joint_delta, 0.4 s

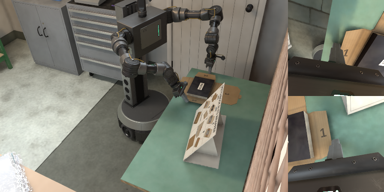R joints 94 33 -110 104 -47 -26 -47, 625 -165 786, 53 22 -82, 38 -93 0, 0. L joints 102 25 -115 97 -69 9 3, 542 208 783, 0 0 -100, 38 -93 0, 0. Torso joints 599. Base. Camera 1519 -1311 2062, -58 50 -65, 69 72 -6

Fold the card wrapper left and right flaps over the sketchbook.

R492499498495508496493500 L493499498497504495499500 B500500500
